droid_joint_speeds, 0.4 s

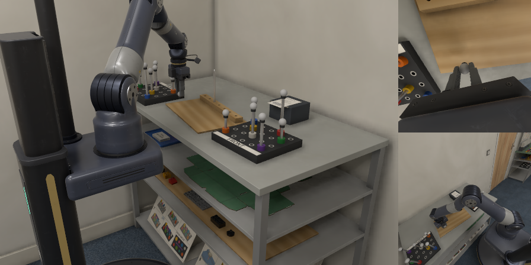R joints -41 53 65 0 62 41, 481 364 78, 0 -1 -100, 0 -100 1, 23. Torso joints 527. Base. Camera -286 -1011 556, 49 78 -39, 84 -54 -2

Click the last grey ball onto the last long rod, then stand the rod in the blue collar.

[0.23, -0.08, -0.43, 0.00, 0.51, -0.23, 0.88, 0.000, 0.000, 0.000, 0.000]
